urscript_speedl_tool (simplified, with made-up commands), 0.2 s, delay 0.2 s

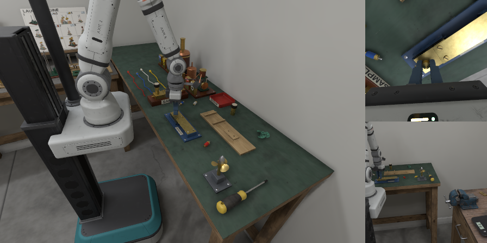R -18 503 735, 0 100 0, -5 0 -100, 15. Camera 1426, 2 61 79, 100 -3 0

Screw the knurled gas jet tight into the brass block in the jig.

speedl(in_tool([0.000, 0.000, -0.002, 0.00, 0.00, -0.04]), a=5)
rq_move(255)
